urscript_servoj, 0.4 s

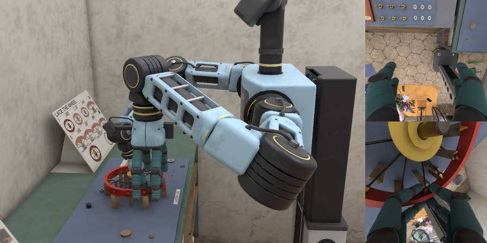R joints 98 17 -126 82 -61 82 6, 407 -126 92, -42 -20 -88, -57 -70 43, 10, tips 18 -14 131, 19 13 131, -19 12 131, -19 -9 129. L joints 98 88 -71 127 -72 112 -47, 331 342 333, 0 0 -100, 0 -100 0, 112, tips 19 66 131, 19 -66 131, -19 -66 131, -19 66 131. Torso joints 752. Base. Camera 201 1058 683, 8 -95 -30, -100 -8 -2
servoj([1.7098, 0.2968, -2.1953, 1.4347, -1.0643, 1.4383, 0.0967]) # right
rq_move(233) # right
set_thumb([0.018, -0.014, 0.131]) # right
set_index([0.019, 0.013, 0.131]) # right
set_middle([-0.019, 0.012, 0.131]) # right
set_ring([-0.019, -0.009, 0.129]) # right
servoj([1.7167, 1.5330, -1.2313, 2.2196, -1.2614, 1.9505, -0.8247]) # left
rq_move(0) # left
set_thumb([0.019, 0.066, 0.131]) # left
set_index([0.019, -0.066, 0.131]) # left
set_middle([-0.019, -0.066, 0.131]) # left
set_ring([-0.019, 0.066, 0.131]) # left
set_torso([0.752])
set_base([0.000, 0.000, 0.0000])

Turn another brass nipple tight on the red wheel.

servoj([1.5808, 0.0385, -2.2527, 1.0691, -0.9859, 1.7158, 0.1730]) # right
rq_move(245) # right
set_thumb([0.019, -0.010, 0.131]) # right
set_index([0.019, 0.010, 0.131]) # right
set_middle([-0.019, 0.009, 0.131]) # right
set_ring([-0.019, -0.010, 0.131]) # right
servoj([1.7176, 1.5342, -1.2303, 2.2216, -1.2579, 1.9498, -0.8227]) # left
